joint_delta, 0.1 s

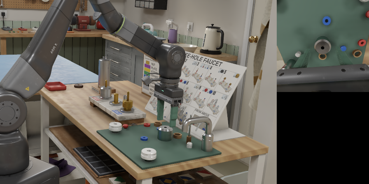R joints 28 39 79 0 61 0, 497 -303 77, 0 0 -100, 46 89 0, 67. Torso joints 391. Base. Camera -631 -896 495, 82 52 -25, 55 -84 6

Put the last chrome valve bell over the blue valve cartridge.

R501506506500489499500 B500500500
